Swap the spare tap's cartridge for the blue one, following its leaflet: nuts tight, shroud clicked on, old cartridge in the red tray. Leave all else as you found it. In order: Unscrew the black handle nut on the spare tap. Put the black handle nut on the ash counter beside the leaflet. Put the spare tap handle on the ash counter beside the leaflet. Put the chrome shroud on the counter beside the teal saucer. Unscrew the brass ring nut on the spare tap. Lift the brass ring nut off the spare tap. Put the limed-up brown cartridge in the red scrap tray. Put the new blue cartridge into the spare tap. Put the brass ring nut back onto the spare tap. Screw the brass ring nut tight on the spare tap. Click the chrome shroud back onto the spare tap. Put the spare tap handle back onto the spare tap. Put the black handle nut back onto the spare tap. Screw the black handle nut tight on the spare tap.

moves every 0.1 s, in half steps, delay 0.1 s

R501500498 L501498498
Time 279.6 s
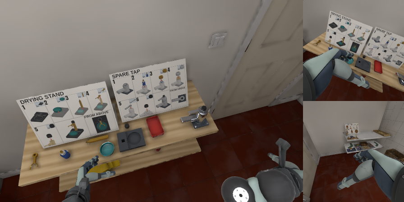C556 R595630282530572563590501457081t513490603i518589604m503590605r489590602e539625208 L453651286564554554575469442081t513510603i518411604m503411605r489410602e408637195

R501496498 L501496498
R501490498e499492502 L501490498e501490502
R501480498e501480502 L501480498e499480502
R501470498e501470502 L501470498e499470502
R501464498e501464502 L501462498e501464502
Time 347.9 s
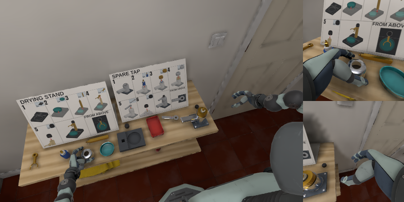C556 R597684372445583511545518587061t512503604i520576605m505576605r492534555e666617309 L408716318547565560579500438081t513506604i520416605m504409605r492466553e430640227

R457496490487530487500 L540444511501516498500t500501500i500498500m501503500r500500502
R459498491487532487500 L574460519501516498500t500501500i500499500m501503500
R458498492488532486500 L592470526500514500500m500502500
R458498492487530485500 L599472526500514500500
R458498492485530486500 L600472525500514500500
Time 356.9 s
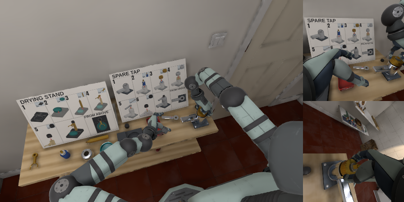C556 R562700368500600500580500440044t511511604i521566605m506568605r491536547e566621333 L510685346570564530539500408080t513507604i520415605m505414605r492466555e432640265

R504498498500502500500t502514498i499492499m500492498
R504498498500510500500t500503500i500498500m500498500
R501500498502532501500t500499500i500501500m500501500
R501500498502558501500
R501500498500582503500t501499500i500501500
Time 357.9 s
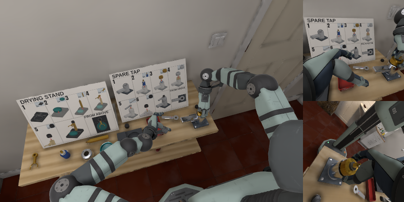C556 R562700368500600500470500405058t511504604i520575605m506576605r491535550e594614341 L510685346571564530539500408080t513507604i520415605m505414605r492466555e432640264

R502498497499608502500t501500500m500499500r501499505
R501496498499606502500i500499500
R501498498500606503500r500500502
R501498498500606503500
R501498498499608502500e545460474
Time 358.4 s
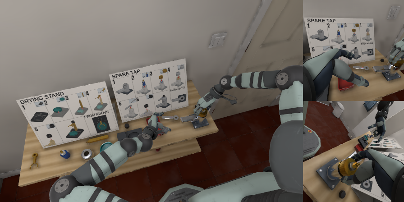C556 R562700368500600500403500477058t512504604i520575605m506575605r492534555e610600336 L510685346570564530539500408080t513507604i520415605m505414605r492466555e432640264

R501498498499608502500
R501498498500608500500
R498498499500608500500
R498498499499600502500
R498498499500592503500t500501500e451482492
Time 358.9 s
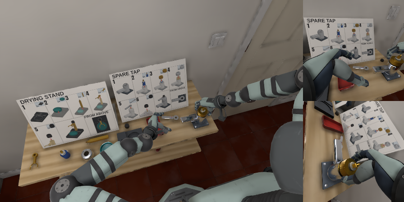C556 R563700368500600499429501571058t512504604i520575605m506575605r492534555e610590330 L510685346570564530539500408080t513507604i520415605m505414605r492466555e432640264

R500498500500588500500t500503500i500499500m500499500e440492496
R501498498500586500500t501509500i500496500m500496499r500500499
R500500497499588502500t500501500i500498500m500498500r500499500
R498502499497592500500
R500500500498598499500t500499500i500499500m500499500r500500501
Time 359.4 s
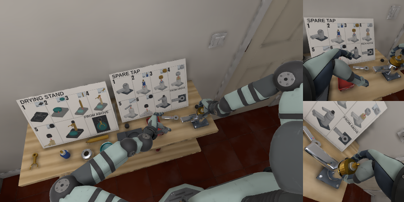C556 R563700368500600499506501600052t512507604i520572605m506573605r492533555e588589327 L510685346570564530539500408080t513507604i520415605m505414605r492466555e432640265

R500500500498604499500i500495500m500495500
R501502498498606499500
R504502498500592500500i500495500m500495500
R504502498499574502500i500495500m500495500
R502500497499546502500t500507500i499497500m499497500r500500499
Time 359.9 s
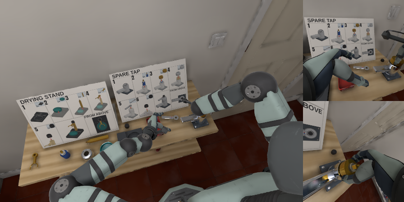C556 R563700368500600500580500559047t512507604i520567605m506567605r492534556e572598327 L510685346570564530539500408080t513507604i520415605m505414605r492466555e432640265

Rt501516499i499495500m499494499r500500497
R501500496498482499500t502524497i499491499m499491498
R502500497500452500500i499490498m500490497
R501500498502426501500t501523496i499487498m500488497r500500498
R501498498500408500500t500522496r500500498
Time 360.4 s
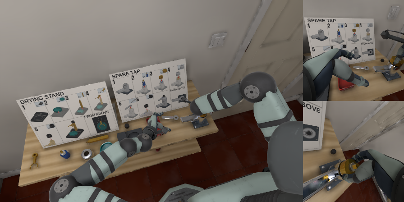C556 R562700368500600500563500578044t514510605i520566605m505567605r492534553e574595326 L510685346571564530539500408080t513507604i520415605m505414605r492466555e432640264

R501498498501400498500r500500498e561470507
R501498498503400500500
R501498498502406501500t499522496r500500498
R501498498502412501500e591490513
R503496500503416500500
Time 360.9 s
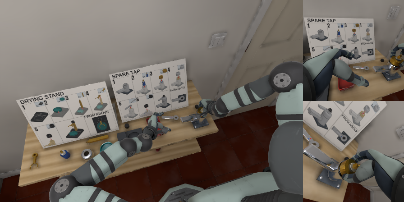C556 R562700368500600499477501597044t513510605i520566605m504567605r492534550e595589328 L510685346570564530539500408080t513507604i520415605m505414605r492466555e432640264

R503496500503418500500m501488497r500501498
R503496500502414501500
R504496501502406501500
R503496502503402500500
R502498501503398500500r500501499
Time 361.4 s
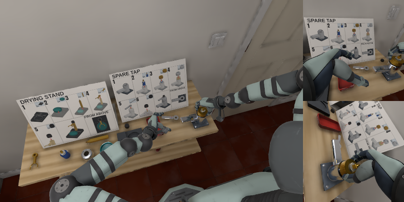C556 R562700367501600499412501547044t513510605i521566606m506567605r492535548e615593331 L510685346570564530539500408080t513507604i520415605m505414605r492466555e432640264

R502498501503398500500
R503498502502398501500
R503498502501398498500
R503498502501398498500
R503498502501398498500
